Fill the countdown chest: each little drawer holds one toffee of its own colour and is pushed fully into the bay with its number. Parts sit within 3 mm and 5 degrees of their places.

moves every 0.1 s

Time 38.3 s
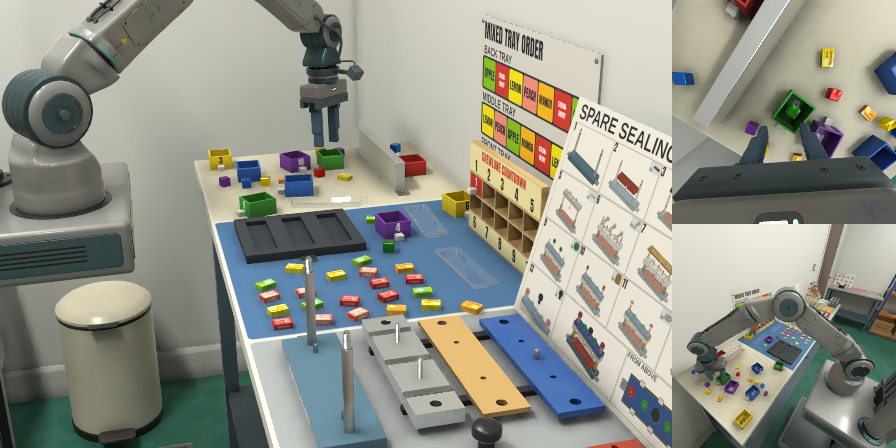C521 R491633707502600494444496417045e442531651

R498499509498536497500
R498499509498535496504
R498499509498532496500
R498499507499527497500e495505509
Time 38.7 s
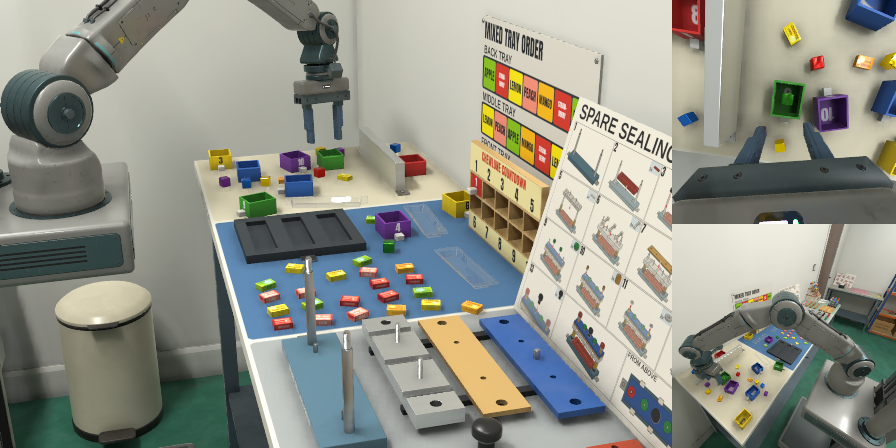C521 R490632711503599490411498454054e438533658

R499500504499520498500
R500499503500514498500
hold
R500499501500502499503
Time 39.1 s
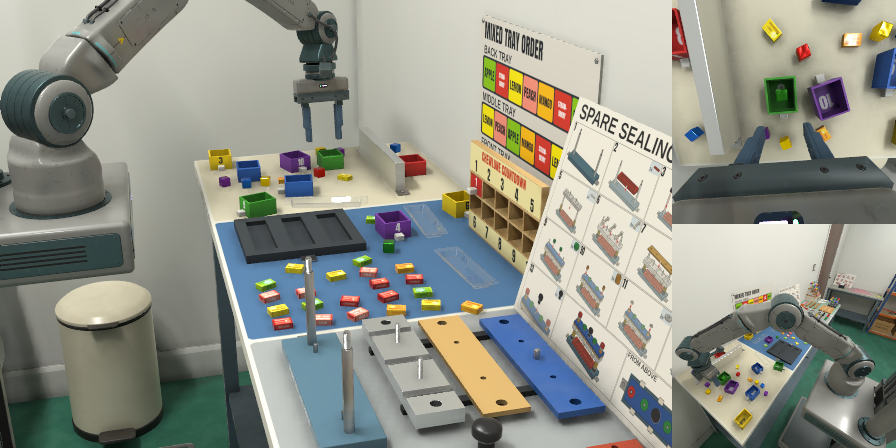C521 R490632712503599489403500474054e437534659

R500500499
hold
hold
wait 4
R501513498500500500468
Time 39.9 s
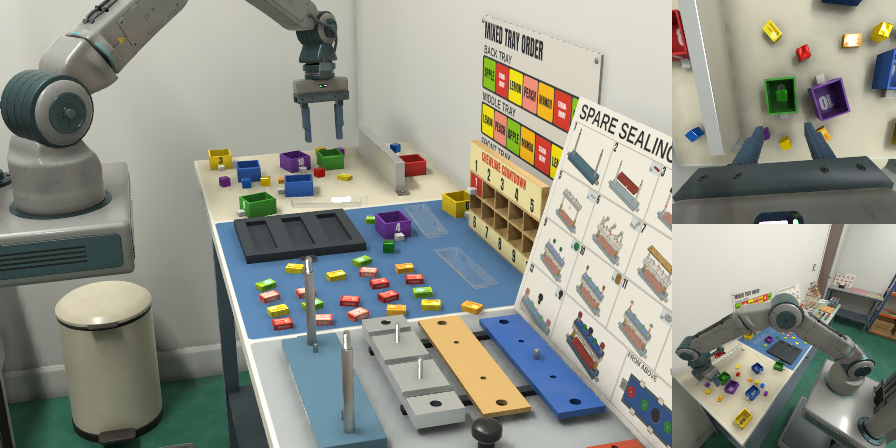C521 R490632712503599488403500474057e437534659

R501525495
R502528494
R502520495
R500510497
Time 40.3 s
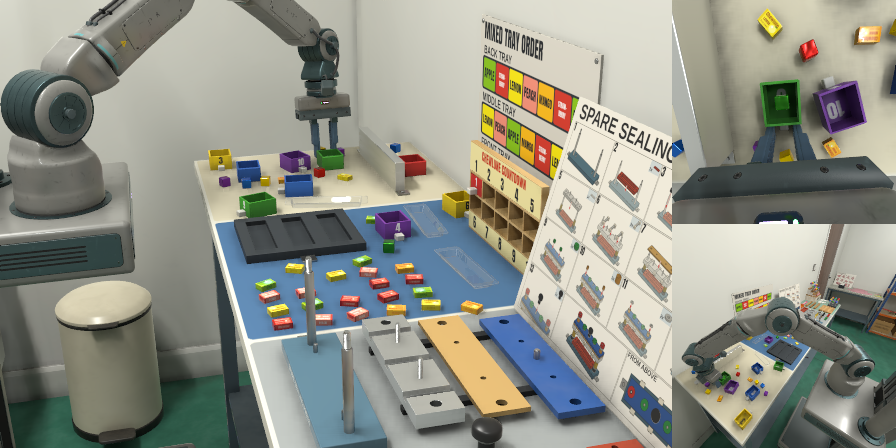C521 R490641710503599488403500474025e438538661

R500504499
hold
R500500500500500500495
hold
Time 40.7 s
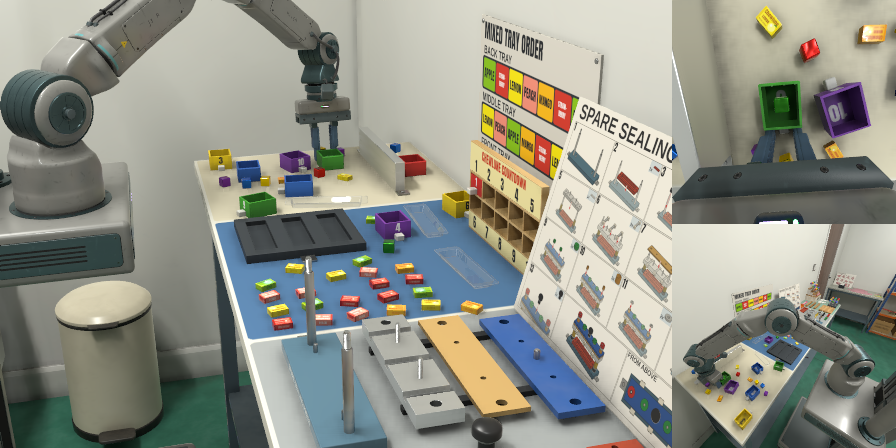C521 R490643710503599488403500474023e439538661

hold
hold
R500500500500500500496
hold
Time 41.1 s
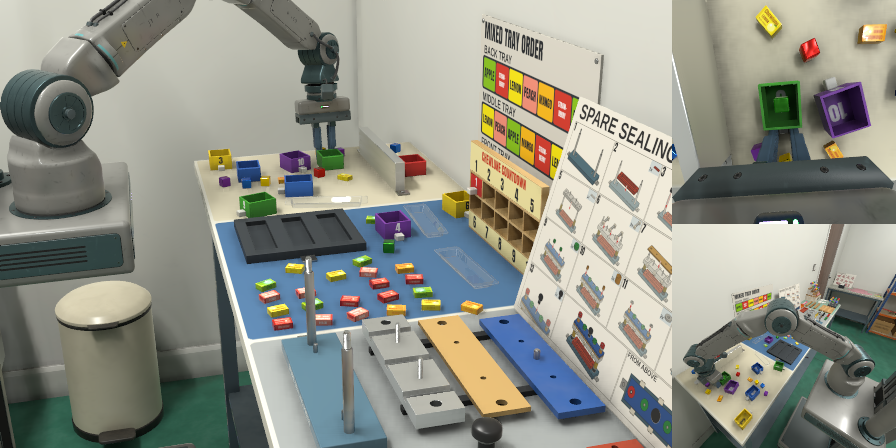C521 R490643710503599488403500474016e439538661

R500500500500500500497
hold
R500499499500500500493
hold
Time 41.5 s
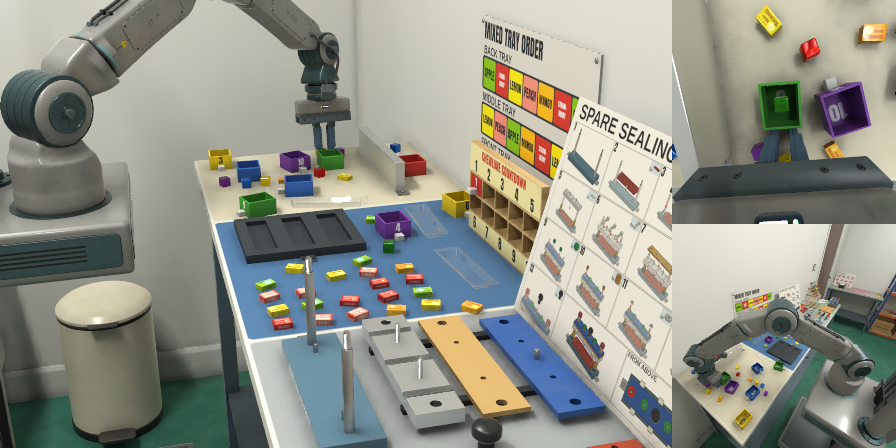C521 R490643710503599488403500474013e439538661

hold
R500500500
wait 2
R500487500
R501475498
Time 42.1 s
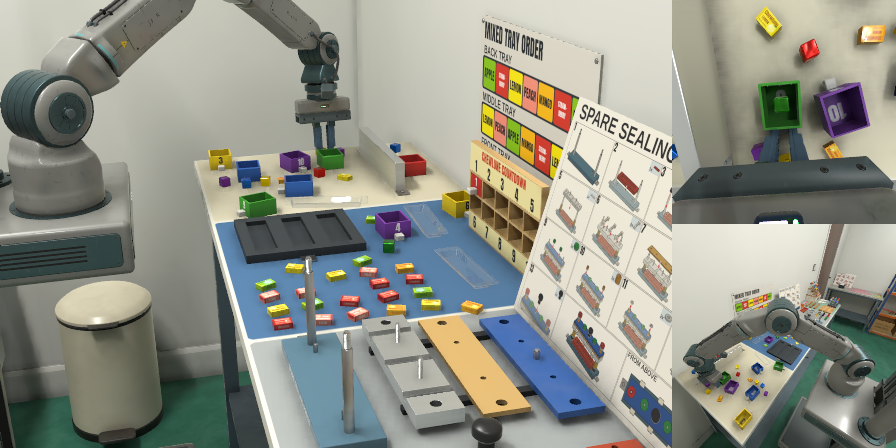C521 R490641710503599488403500474013e438538661

R503468489500496500500
R506470478500493500500
R507475470500491500500
R504481466500491501500
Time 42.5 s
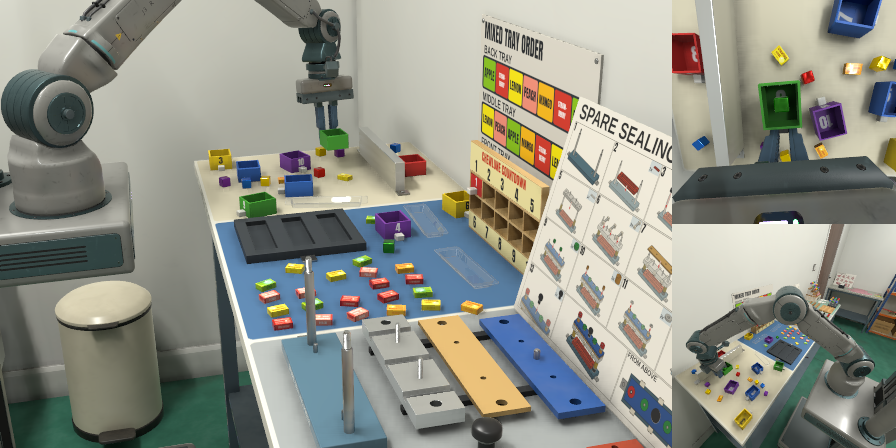C521 R492629703504599489406500466013e437528654

R500489466499493501500
R498494468499495500500
R496497470500495500500
R495498471500495500500
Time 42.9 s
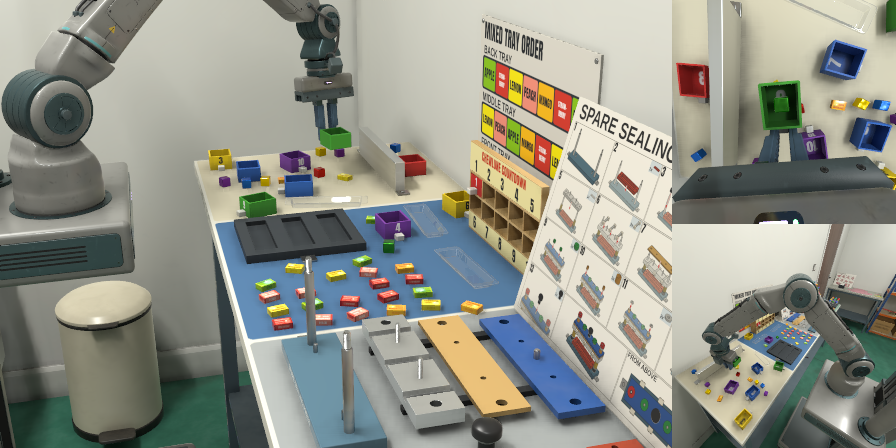C521 R492626691505599489409500459013e435520645

R496499472500495500500
R497500474500495500500
R499500475500494500500e501491483
R501500476499494500500
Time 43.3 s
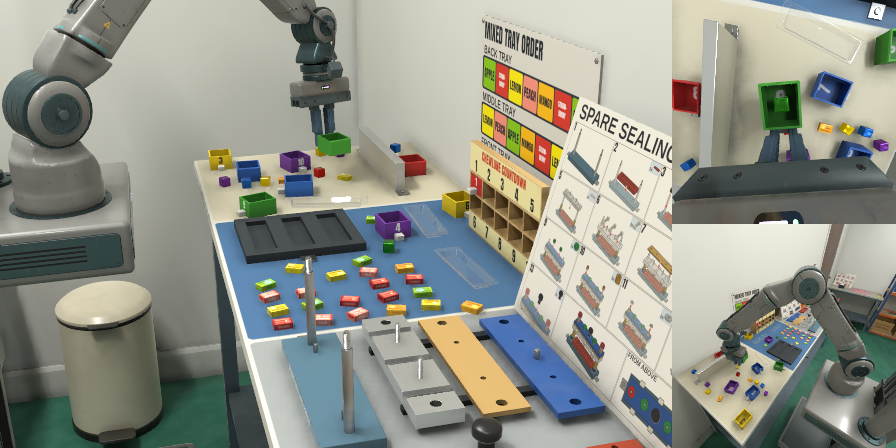C521 R491626678506599490413500451013e434515639

R502499477499493500500
R503500478500492500500
R503500479500492500500
R504500478500492500500
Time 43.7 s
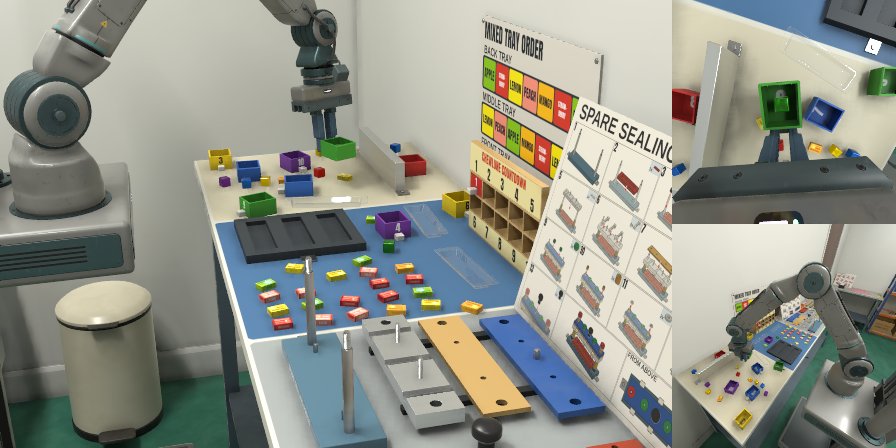C521 R493626669507599490419500442013e434512633

R505500480500491500500
R505499480500491500500
R506499480500491500500
R506500480500491500500
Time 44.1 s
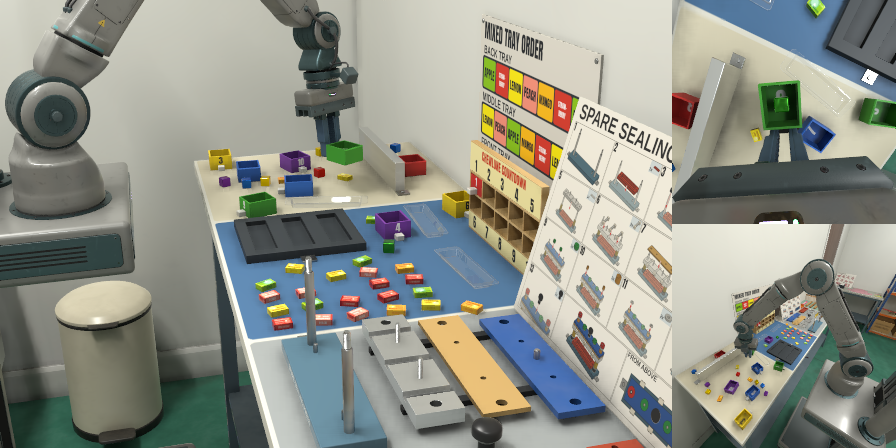C521 R495626661508599491427500432013e435510628

R506500481500491500500
R506500481500491500500
R506500481500491500500
R507500481500491500500
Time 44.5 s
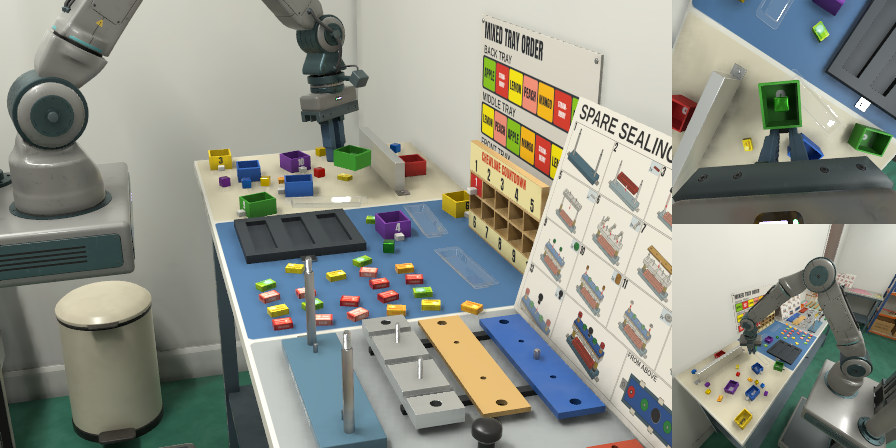C521 R497626653509599493437500423013e436509623

R507500481500491500500
R506500481500491500500
R506500480500490500500
R506499480500490500500
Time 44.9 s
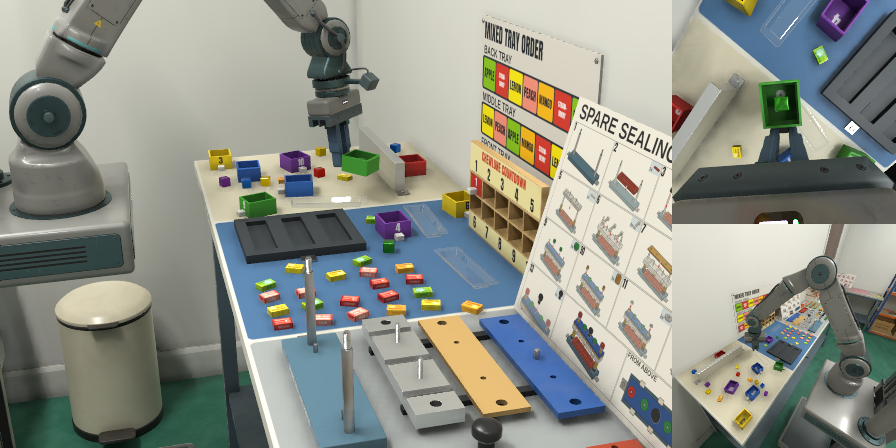C521 R500626646510599494446500416013e437508617

R506499481500491500500
R506500481499491500500
R507500480499491500500
R507500480500490500500
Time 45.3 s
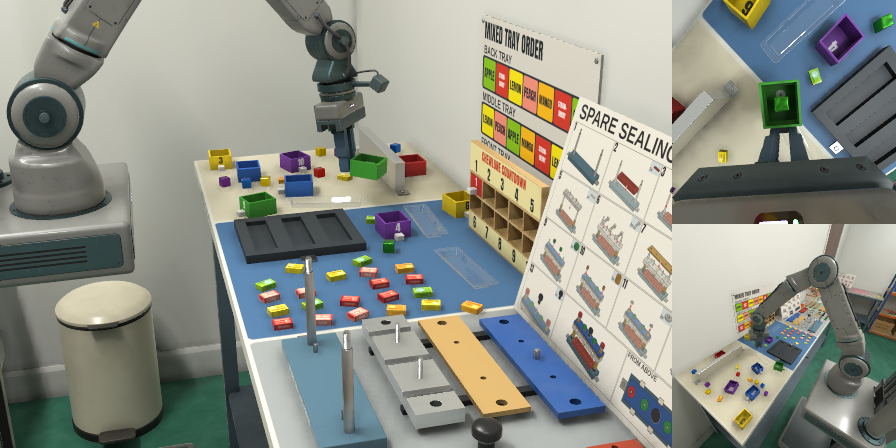C521 R503626637511599495460500408013e438508612

R506500480500490500500
R506500480500490500500
R507500480500491500500
R507500480500491500500
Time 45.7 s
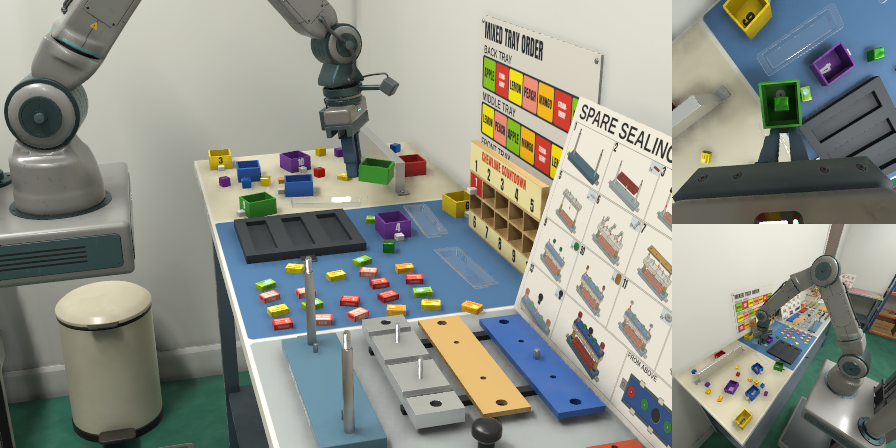C521 R506626629511599497473500404013e440508606

R507500480500490500500
R508500479500490500500
R509499477500490500500
R510499476500491500500
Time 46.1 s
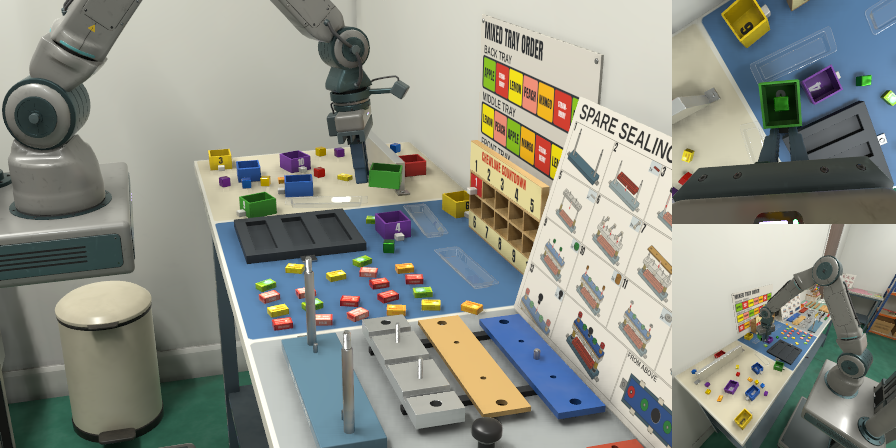C521 R509626622512599498485500401013e441509600

R511499476500491500500
R513499475500490500500e506506478
R515499474500490500500
R516499472500491500500
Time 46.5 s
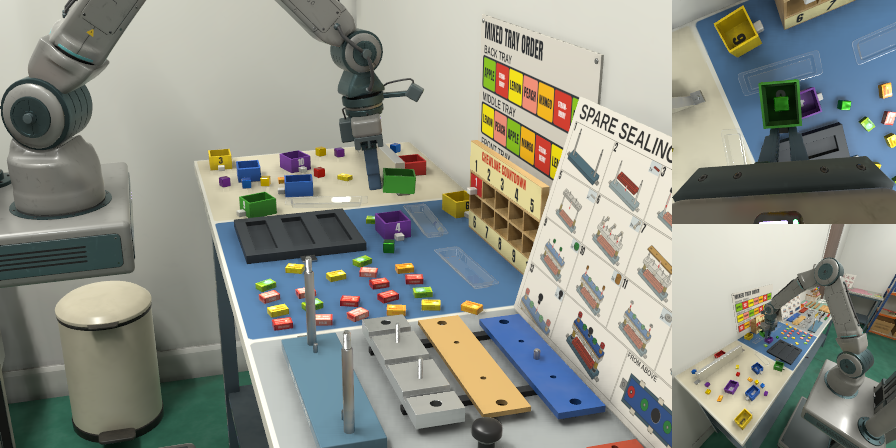C521 R515625610512599500501500400013e443511591

R517499472500491500500
R520498471500492499500
R522498470500492500500
R523497470500493500500
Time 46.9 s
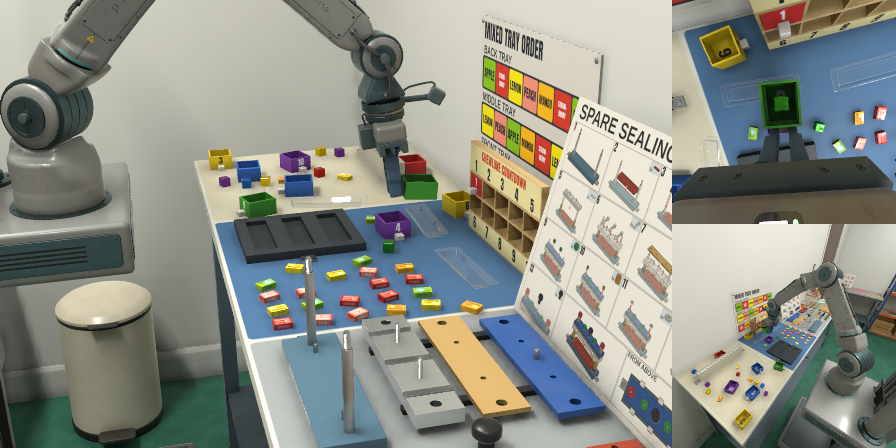C521 R523625599511599502513500401013e447515583

R522497471500494500500
R521498473500494499500
R521499477499494499500
R521500481499495500500
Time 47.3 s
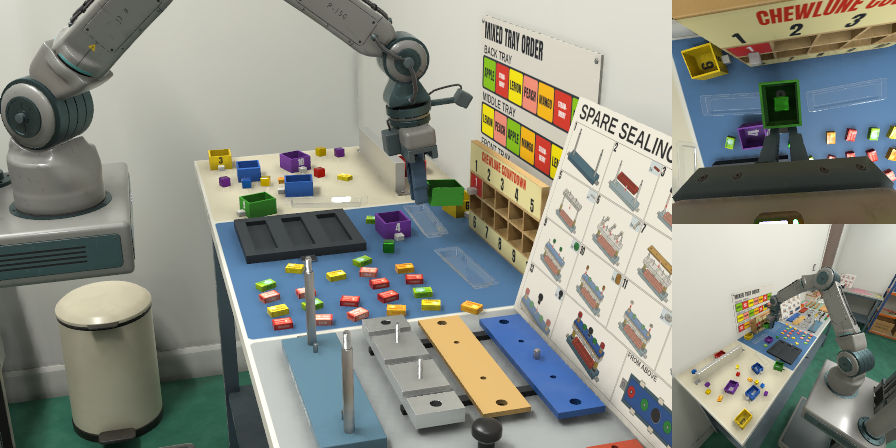C521 R531624589511599503521501402013e451521577

R520502487500497500500
R518503493
R513504498
R509503501
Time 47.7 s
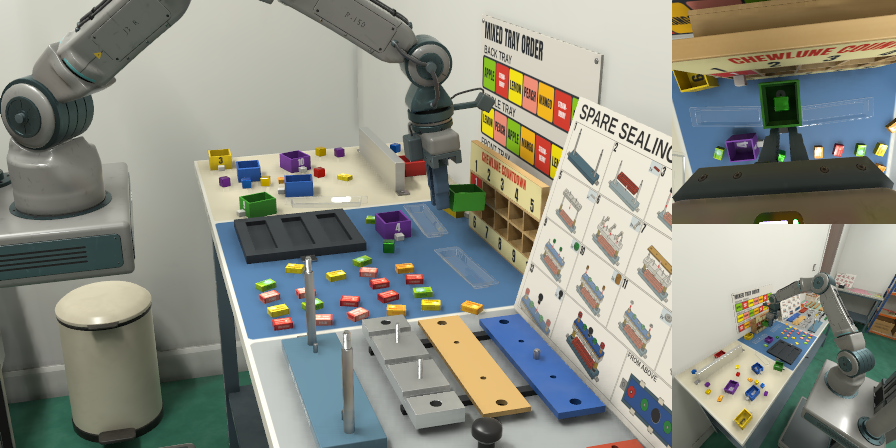C521 R540625584511599503525501403013e455527575

R505501501
R502500500500499500500
R500500500
hold
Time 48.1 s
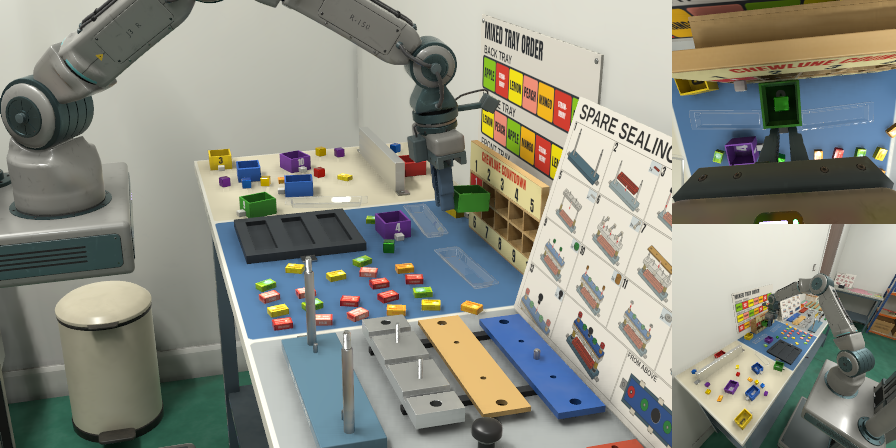C521 R541625585511599503526500403013e456528575

hold
hold
R500499500
hold
R500499500
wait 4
R502500500501500497500
R503500501501500494500
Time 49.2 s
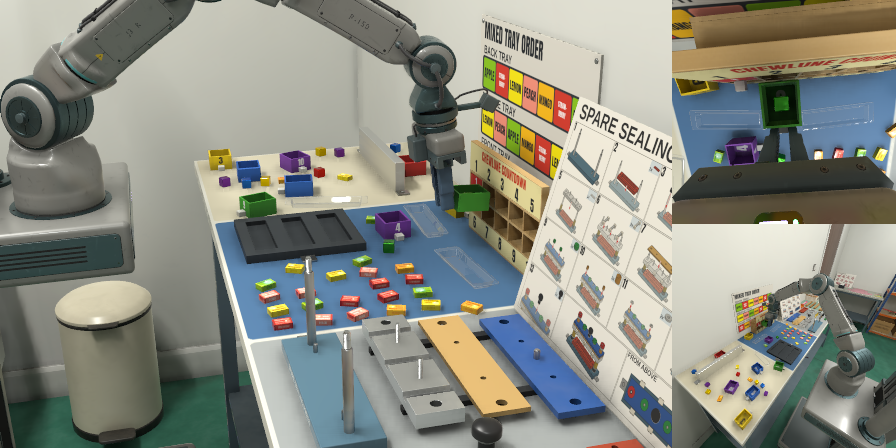C521 R541625585513599504526500403013e456527575

R505500501501501494500
R506500502
R507500502
R506500502
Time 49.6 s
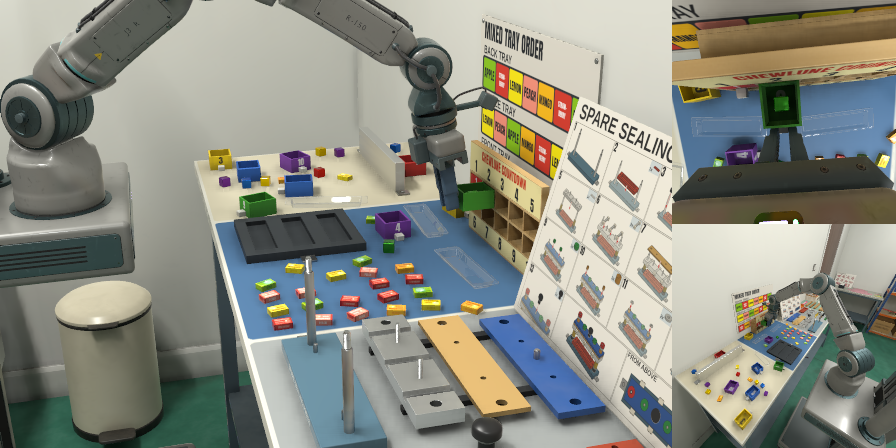C521 R544625585518598505525500403013e455527575

hold
hold
hold
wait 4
R505500501
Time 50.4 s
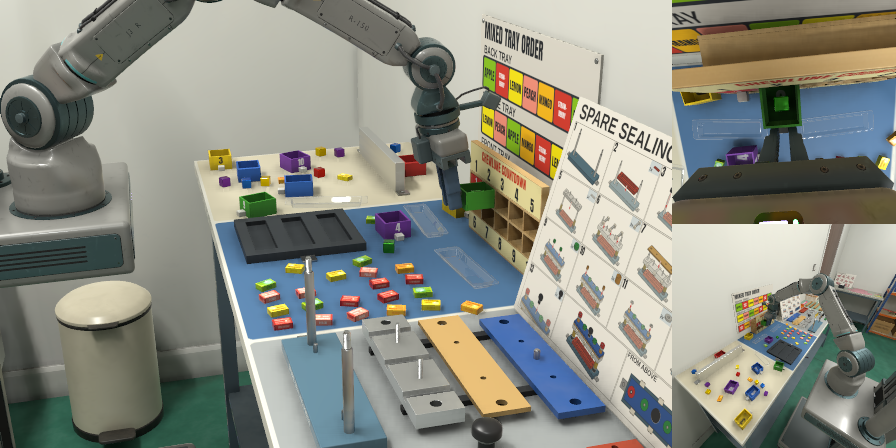C521 R545625585518598505525500403013e456528575

R510500502
R512501503
R511500503
R509500502
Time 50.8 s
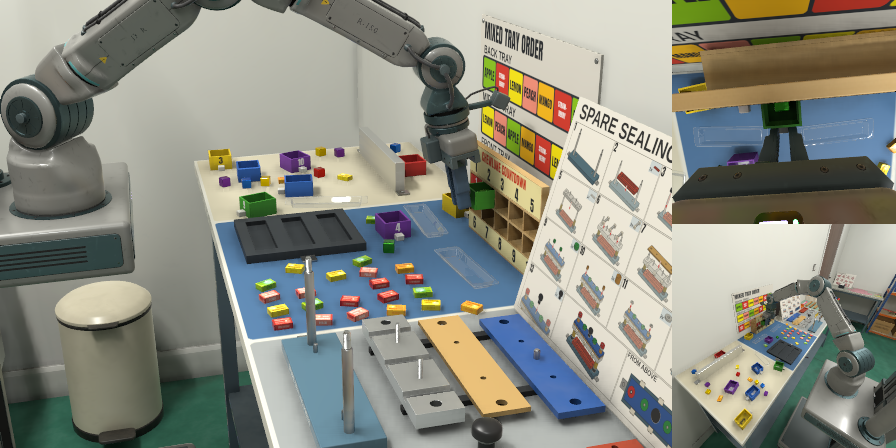C521 R549625587518598505525500403013e459531576

R508500502
R505500501
R503500501500500500510
R501500500500499500509
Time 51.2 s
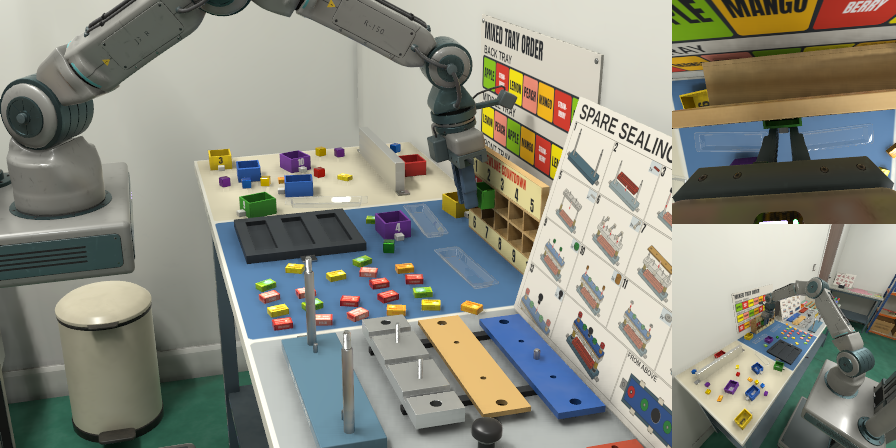C521 R551625587518598505525500403023e460533577

R501500500
R502499500500500499500
R504499501500500498500
R505499501500500498500
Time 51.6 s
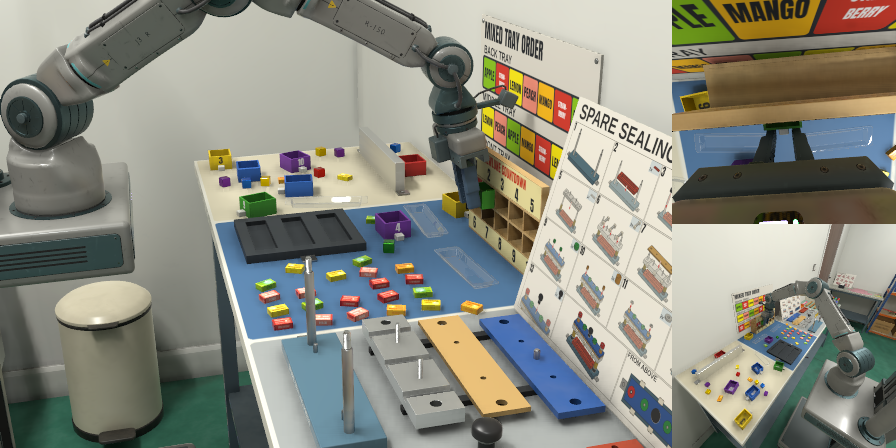C521 R552625587519598505525500403022e460533577

R505499501
R504500501
R504500502
R504500501
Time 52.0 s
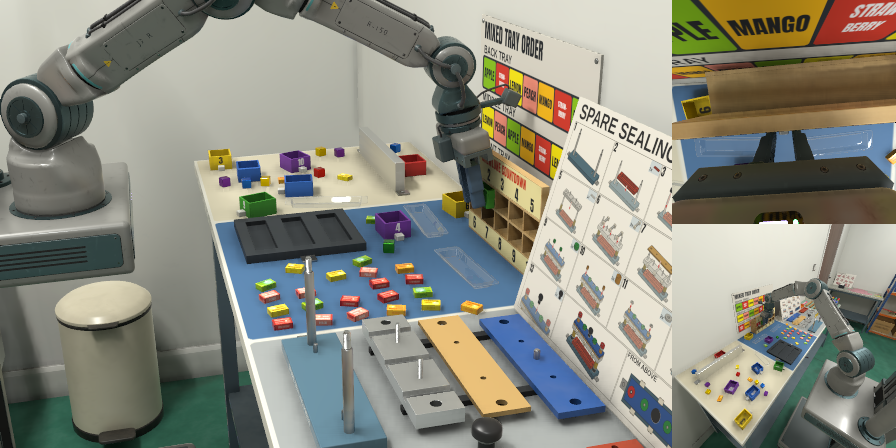C521 R554625588520598505525500403022e461534577

R505500501
R505500501
R504500502
R504500501
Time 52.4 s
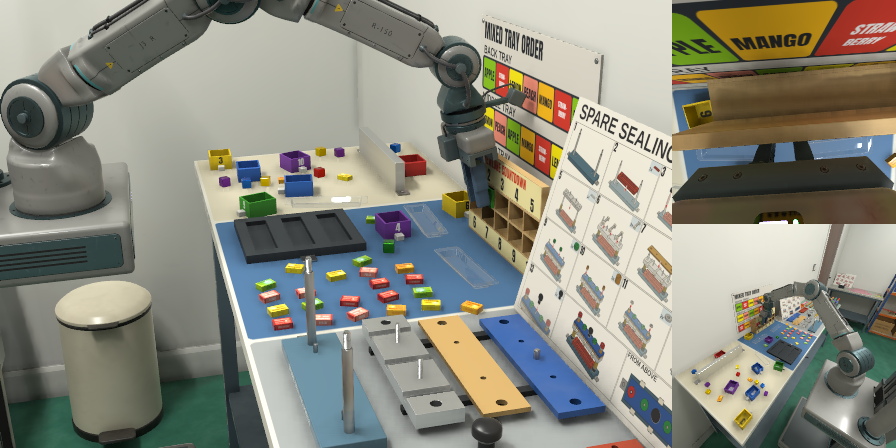C521 R556625588520598505525500403022e462536578

R504500500
hold
hold
hold
hold
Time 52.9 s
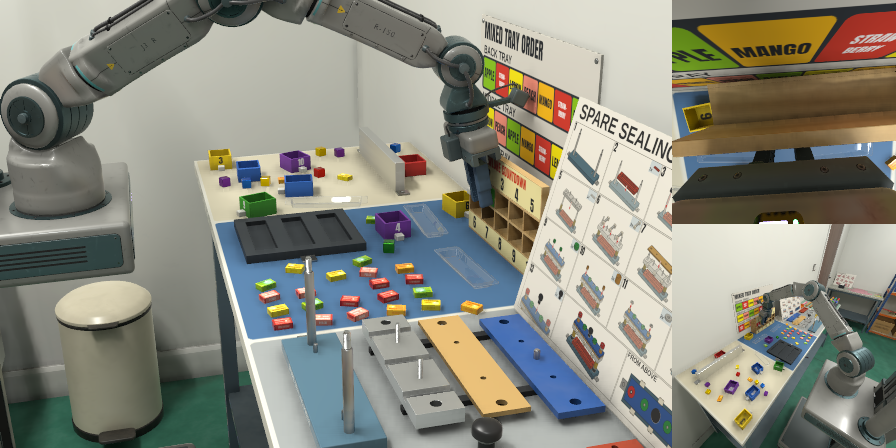C521 R557625589520598505525500403022e463537578

hold
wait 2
R487500500
R474500501e484479492
R462499513500500501500e479471498
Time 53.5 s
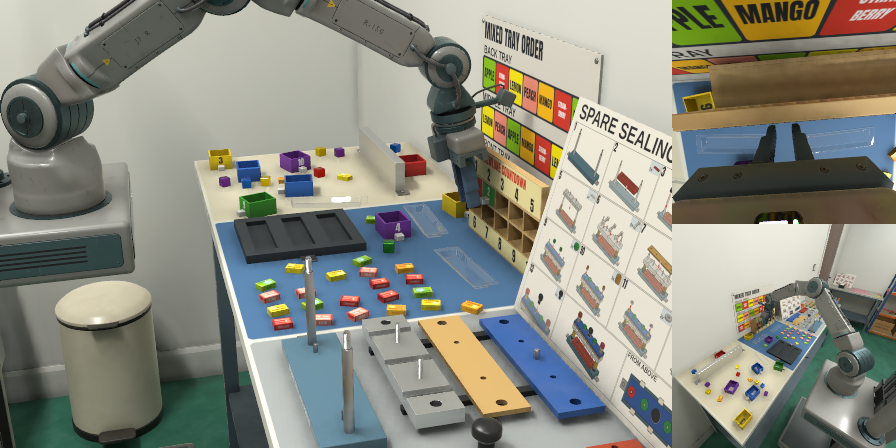C521 R552625588520598505525500403022e460532577

R457499529500501502500
R452500542500501503500
R449500545500501504503
R448500545500501504500
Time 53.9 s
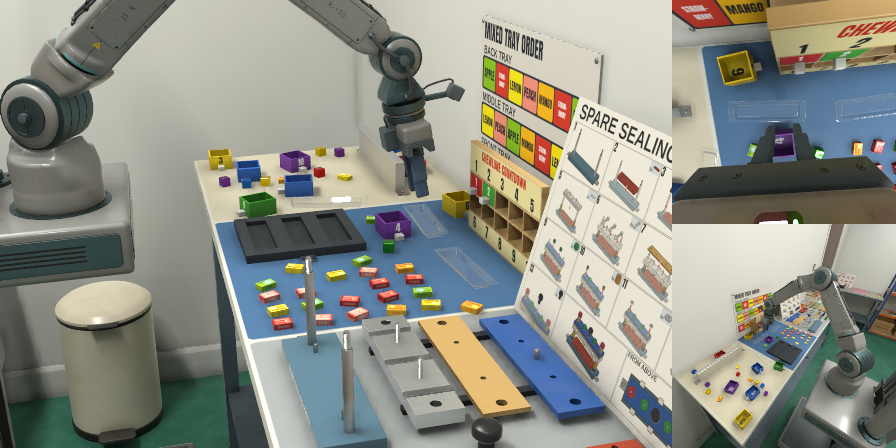C521 R532625603517598504524500403025e451519583

R448500546499501504500
R447500546499501504500
R448500546500501504500
R448500546500501504500
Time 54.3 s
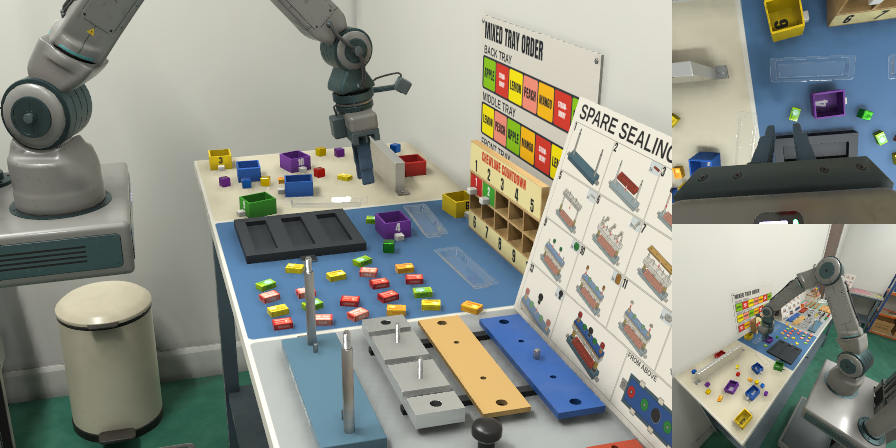C521 R508625623511599503522500403025e442509594

R448500546500501504500
R448500546500501503500
R448500545499501503503
R447500546499501504500e483491521
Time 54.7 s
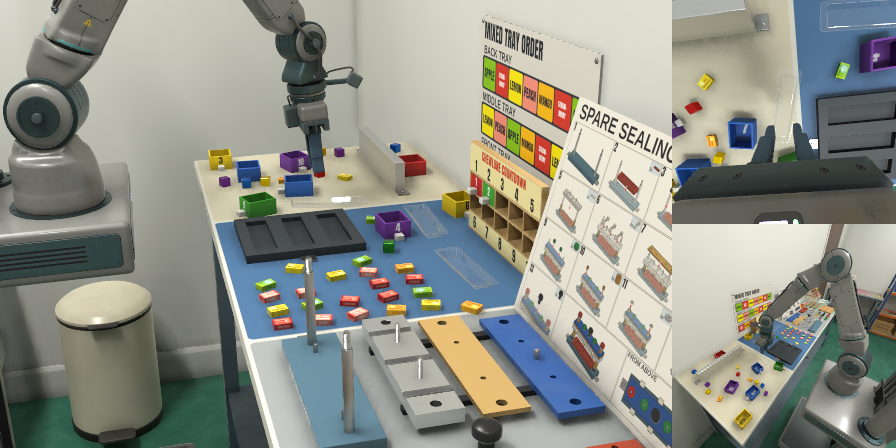C521 R486625642508600501521500402025e433503605

R448500546500501504500
R449502545500501504500
R449504545500501504500
R453507541499501503500
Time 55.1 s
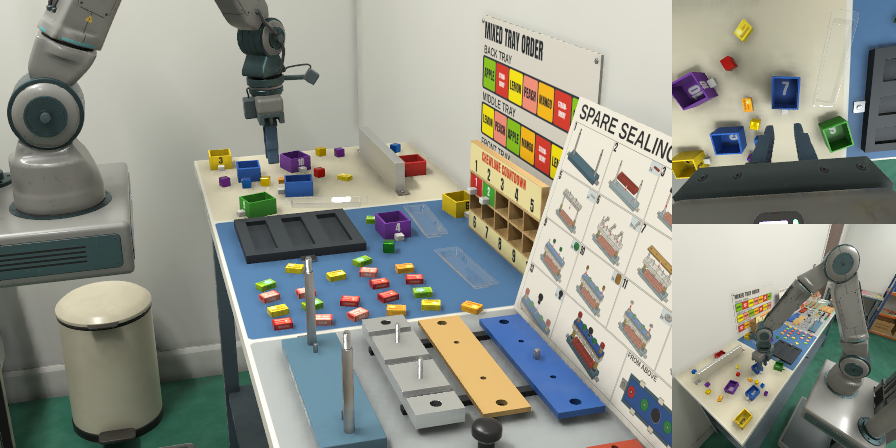C521 R464627660503600501519500402028e427501614

R460509535500501503500
R471510526
R481508517500500502500
R490505508
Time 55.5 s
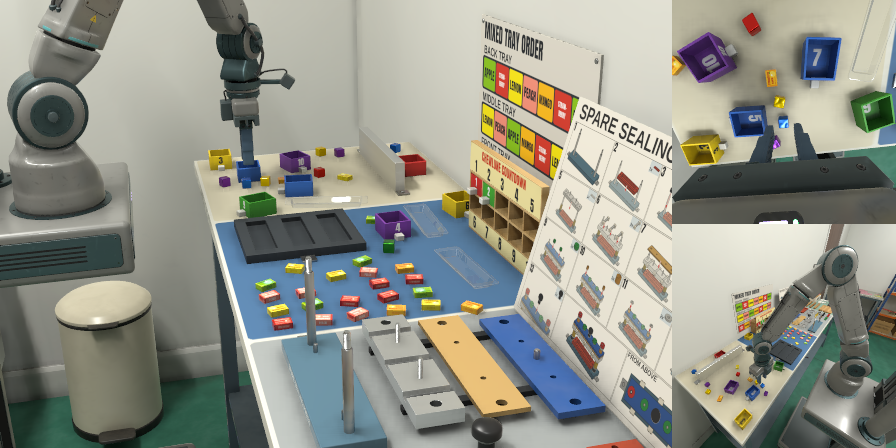C521 R453630669500600500519500402028e425502622

hold
hold
hold
hold
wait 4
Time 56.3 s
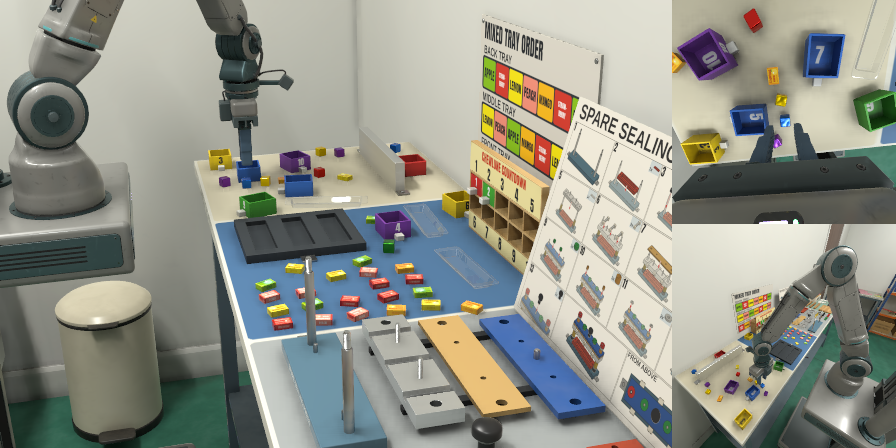C521 R453630669500600500519500402028e426502622

R498513499
R497525498
R498528498
R499520499
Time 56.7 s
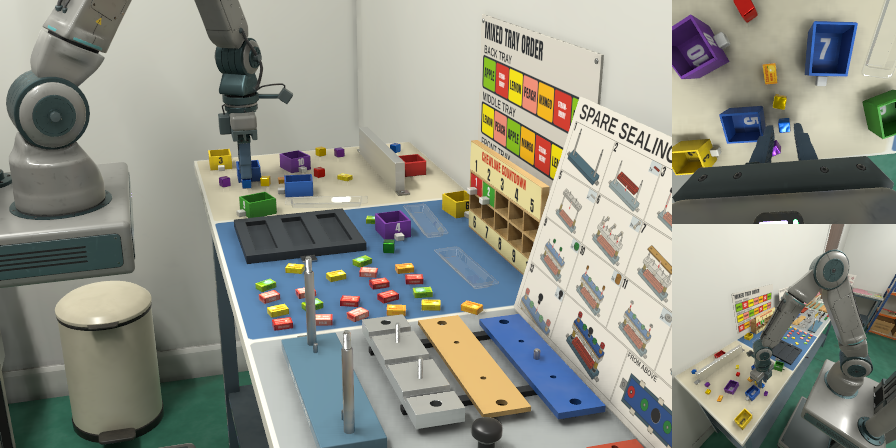C521 R452638669500600500519500402028e429506626

R500511500
R500504500
hold
hold
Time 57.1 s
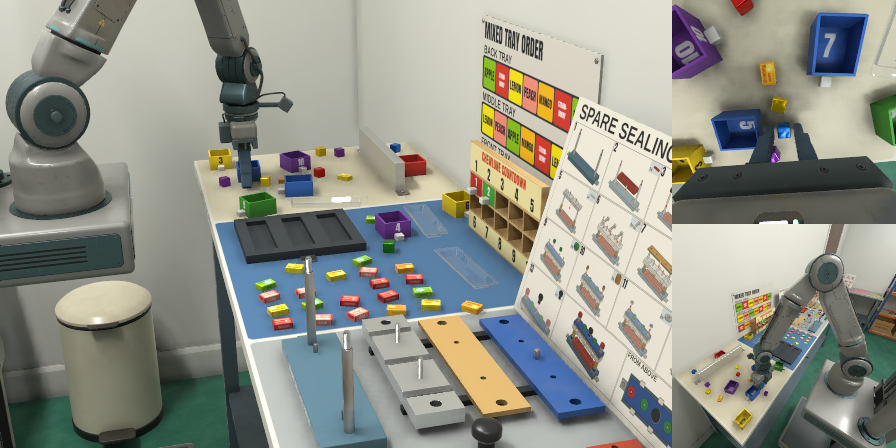C521 R452641669500600500519500402028e431507628

R500500500500501500485
hold
hold
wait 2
R500499500500500500495
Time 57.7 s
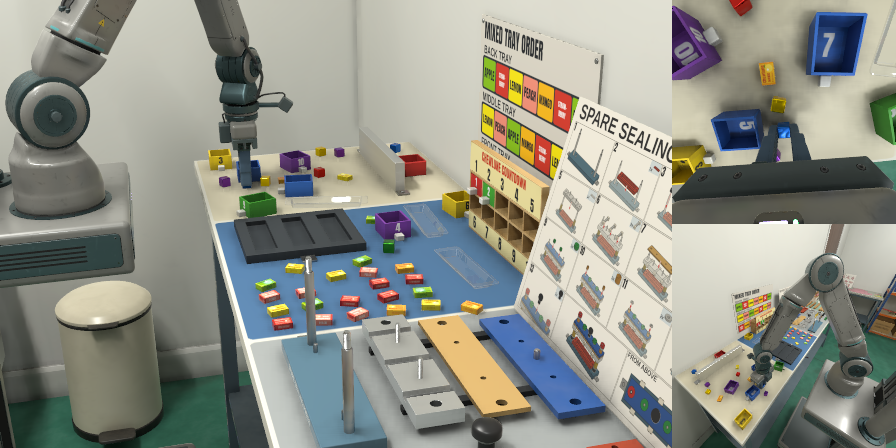C521 R452641669500600500518500402017e431507628

hold
R500500500
hold
R500498500
R500489500
